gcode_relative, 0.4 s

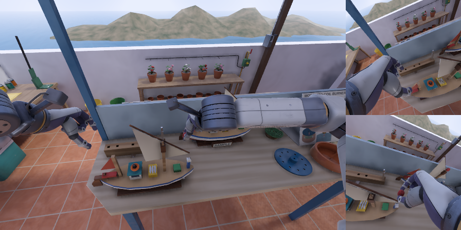R 484 -107 276, 10 26 -96, 95 -30 2, 8, tips 15 29 125, 16 60 125, 7 44 65, -9 41 59, -20 38 57. L 469 201 326, 3 -32 -95, -100 -5 -1, 40, tips 15 -9 124, 15 -84 125, 6 -43 74, -10 -40 66, -21 -39 60. Base. Camera 136 -12 641, 78 -11 -61, -13 -99 0

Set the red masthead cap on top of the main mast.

T1 G91 G1 X-11.7 Y69.6 Z22.8 A-0.3 B0.0 C5.9 S0.0
T2 G91 G1 X0.0 Y0.0 Z0.0 A0.0 B0.0 C0.0 S39.7
